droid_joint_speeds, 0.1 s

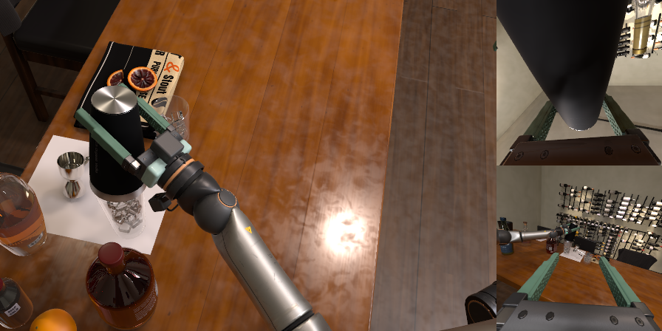R joints 22 11 -10 139 -119 72 -16, 396 -12 327, 47 88 -7, 88 -46 10, 80. L joints 33 52 -17 73 -66 -18 103, 656 564 303, 90 31 29, -38 90 21, 71. Torso joints 285. Camera 119 688 921, 45 -33 -83, -53 -85 5

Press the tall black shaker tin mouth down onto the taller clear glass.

[0.03, 0.00, 0.00, 0.00, 0.00, 0.02, 0.02, 0.00, -0.08, -0.05, 0.07, -0.03, -0.20, -0.05, 0.23, 0.24, -0.007]
